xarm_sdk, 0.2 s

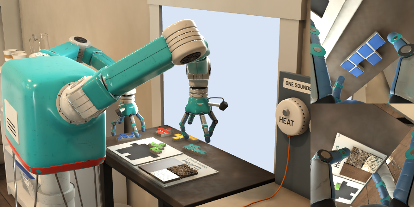R 411 -253 163, 0 0 -100, -97 24 0, 61, tips 0 -37 123, 96 0 108, 0 37 123, -96 0 108. L 382 254 32, 0 0 -100, -100 4 0, 115, tips 0 64 123, 94 0 111, 0 -64 123, -96 0 109. Base. Camera -405 -1605 699, 43 87 -26, 89 -45 -2
right.set_servo_cartesian([410.6, -253.0, 163.1, 179.9, 0.0, -103.8])
right.set_gripper_position(410)
right.move_thumb(0.0, -37.0, 122.8)
right.move_index(96.1, 0.0, 108.4)
right.move_middle(0.0, 37.3, 123.0)
right.move_ring(-96.1, 0.0, 108.4)
left.set_servo_cartesian([382.3, 254.0, 32.3, 179.9, 0.3, -92.2])
left.set_gripper_position(772)
left.move_thumb(0.0, 64.0, 123.2)
left.move_index(93.6, 0.0, 110.9)
left.move_middle(0.0, -63.9, 123.1)
left.move_ring(-95.7, 0.0, 108.9)
base.move(0.0, 0.0, 0.0)

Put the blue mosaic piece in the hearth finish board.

right.set_servo_cartesian([410.2, -253.1, 162.4, 179.9, 0.0, -103.8])
right.set_gripper_position(411)
right.move_thumb(0.0, -37.0, 122.7)
right.move_index(96.0, 0.0, 108.5)
right.move_middle(0.0, 37.0, 122.9)
right.move_ring(-96.0, 0.0, 108.5)
left.set_servo_cartesian([381.6, 253.4, 18.6, 180.0, 0.2, -92.2])
left.set_gripper_position(775)
left.move_thumb(0.0, 63.9, 123.3)
left.move_index(95.7, 0.0, 108.7)
left.move_middle(0.0, -64.7, 123.5)
left.move_ring(-95.8, 0.0, 108.6)
